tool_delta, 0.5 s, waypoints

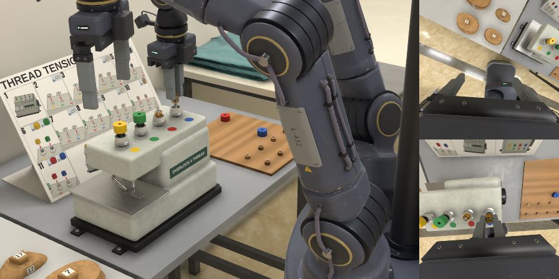R -94 561 1407, 0 100 0, 59 0 81, 16. L -166 378 982, 0 100 0, 28 0 96, 110. Base. Camera 808, -1 43 90, 100 3 0

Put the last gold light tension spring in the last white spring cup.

R500500512500500500493 L500500500500500500500
